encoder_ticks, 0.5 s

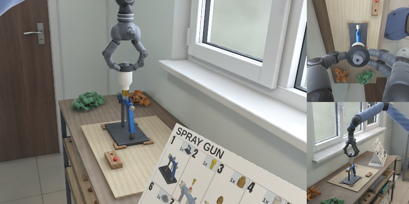R joints 128 18 -120 100 -67 32 6, 761 -29 293, 1 0 -100, -96 29 -1, 50, tips 0 -38 165, 15 35 162, -15 35 161. Torso joints 602. Camera 152 -1059 603, 55 76 -35, 82 -58 3
3507,2256,682,3189,1286,2411,2111,50,0,-38,165,15,35,162,-15,35,161,602

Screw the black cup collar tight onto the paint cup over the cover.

3461,2278,752,3181,1211,2380,2724,35,0,-26,161,15,25,158,-15,26,159,603
